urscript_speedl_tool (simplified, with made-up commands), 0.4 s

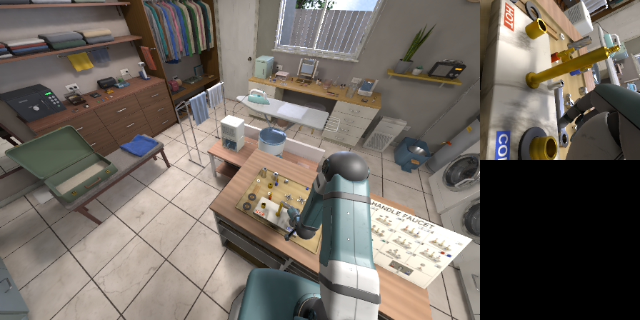R 303 869 383, 35 93 9, -21 -2 98, 41, tips 15 8 124, 15 85 126, 6 43 72. Base. Camera 941, 0 71 70, 100 0 0

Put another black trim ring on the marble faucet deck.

speedl(in_tool([-0.008, 0.003, -0.021, 0.00, 0.00, 0.00]), a=5)
rq_move(121)
set_thumb([0.000, -0.018, 0.000])
set_index([0.000, 0.017, 0.000])
set_middle([0.000, 0.000, 0.000])
set_base([0.000, 0.000, 0.000])
